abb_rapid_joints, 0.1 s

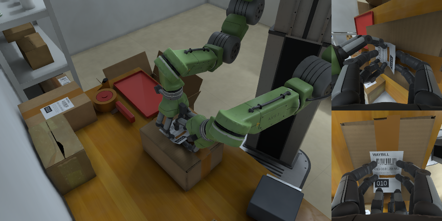R joints 1 -6 54 66 63 -151 -106, 506 -207 882, 0 0 -100, -98 22 0, 42, tips 18 -29 146, 18 29 147, -18 29 147, -18 -29 147. L joints -21 19 40 36 83 -114 -45, 516 -156 900, -23 -67 -71, 19 68 -71, 37, tips 19 27 147, 18 -26 146, -18 -27 147, -18 27 147. Torso joints 710. Base. Camera 975 173 1536, -54 -48 -69, -61 79 -7
T_ROB_R: MoveAbsJ [1.3,-6.5,54.5,66.0,62.8,-151.0,-105.8], vmax, fine, tool0;
T_ROB_R: g_MoveTo 41.9;
T_ROB_R: Set_thumb [18.4,-28.8,146.5];
T_ROB_R: Set_index [18.4,29.1,147.1];
T_ROB_R: Set_middle [-18.4,28.7,147.1];
T_ROB_R: Set_ring [-18.4,-29.5,146.6];
T_ROB_L: MoveAbsJ [-20.6,19.4,40.4,36.1,82.7,-114.0,-44.7], vmax, fine, tool0;
T_ROB_L: g_MoveTo 37.2;
T_ROB_L: Set_thumb [18.5,26.7,146.6];
T_ROB_L: Set_index [18.4,-26.5,146.4];
T_ROB_L: Set_middle [-18.4,-26.8,146.7];
T_ROB_L: Set_ring [-18.4,27.3,146.5];
Set_torso [709.6];
Set_base [0.0,0.0,0.0];

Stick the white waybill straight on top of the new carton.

T_ROB_R: MoveAbsJ [1.2,-5.5,51.4,67.0,60.8,-148.5,-107.8], vmax, fine, tool0;
T_ROB_R: g_MoveTo 42.0;
T_ROB_R: Set_thumb [17.9,-29.0,146.9];
T_ROB_R: Set_index [18.4,28.6,146.5];
T_ROB_R: Set_middle [-18.4,29.4,147.0];
T_ROB_R: Set_ring [-18.4,-30.0,146.6];
T_ROB_L: MoveAbsJ [-20.6,19.9,39.9,35.8,82.6,-113.8,-44.9], vmax, fine, tool0;
T_ROB_L: g_MoveTo 37.4;
T_ROB_L: Set_thumb [18.5,27.4,146.8];
T_ROB_L: Set_index [18.4,-26.6,147.0];
T_ROB_L: Set_middle [-18.4,-27.1,146.7];
T_ROB_L: Set_ring [-18.4,27.3,146.8];
